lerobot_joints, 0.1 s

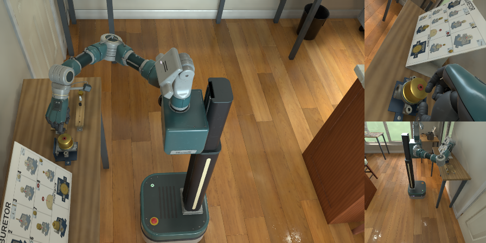R joints 89 43 -72 104 103 -71 -16, 500 -26 993, 0 0 -100, 23 97 0, 9, tips 17 29 106, 18 65 108, 7 43 74, -10 41 66, -22 39 59. Torso joints 591. Base. Camera 217 815 2193, -13 -58 -81, -99 9 9
{"j1.pos": 89.2, "j2.pos": 43.4, "j3.pos": -71.9, "j4.pos": 103.7, "j5.pos": 103.4, "j6.pos": -71.5, "j7.pos": -16.0, "grip.pos": 10, "thumb_x.pos": 17.3, "thumb_y.pos": 29.4, "thumb_z.pos": 106.2, "index_x.pos": 17.8, "index_y.pos": 64.6, "index_z.pos": 107.5, "middle_x.pos": 6.5, "middle_y.pos": 43.1, "middle_z.pos": 74.3, "ring_x.pos": -9.5, "ring_y.pos": 40.5, "ring_z.pos": 66.0, "little_x.pos": -21.7, "little_y.pos": 39.2, "little_z.pos": 59.3, "t1.pos": 590.8, "forward.pos": 0.0, "left.pos": 0.0, "turn_left.pos": 0.0}

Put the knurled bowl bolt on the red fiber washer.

{"j1.pos": 89.2, "j2.pos": 44.5, "j3.pos": -71.3, "j4.pos": 103.9, "j5.pos": 104.2, "j6.pos": -72.3, "j7.pos": -16.7, "grip.pos": 10, "thumb_x.pos": 17.3, "thumb_y.pos": 29.5, "thumb_z.pos": 106.1, "index_x.pos": 17.4, "index_y.pos": 64.7, "index_z.pos": 108.2, "middle_x.pos": 6.5, "middle_y.pos": 43.2, "middle_z.pos": 74.6, "ring_x.pos": -9.5, "ring_y.pos": 40.6, "ring_z.pos": 66.2, "little_x.pos": -21.5, "little_y.pos": 39.1, "little_z.pos": 59.2, "t1.pos": 590.7, "forward.pos": 0.0, "left.pos": 0.0, "turn_left.pos": 0.0}
